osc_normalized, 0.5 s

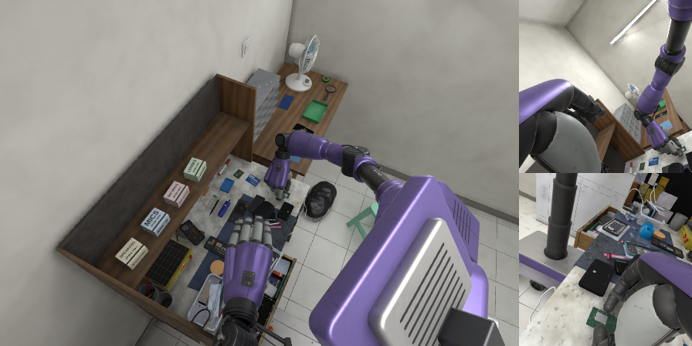R 517 -729 2, -26 0 -97, 1 100 0, 16, tips 30 52 195, 30 110 197, 11 79 110, -17 74 98, -38 73 89. L 446 -139 568, 21 -51 -83, -21 81 -55, 168, tips 26 18 216, 37 -182 218, 7 -183 219, -22 -184 213, -49 -181 180. Camera 341 194 1552, 20 -53 -83, -90 -43 6

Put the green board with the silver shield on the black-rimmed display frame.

[0.001, 0.000, 0.176, 0.000, 0.000, 0.000, 0.86, -0.001, -0.008, 0.005, -0.003, 0.004, 0.008, 0.000, -0.010, 0.042, -0.002, -0.014, 0.037, 0.002, -0.012, 0.031, 0.000, 0.000, 0.000, 0.000, 0.000, 0.000, -1.00, 0.000, 0.000, 0.000, 0.000, 0.000, 0.000, 0.000, 0.000, 0.000, 0.000, 0.000, 0.000, 0.000, 0.000, 0.000]
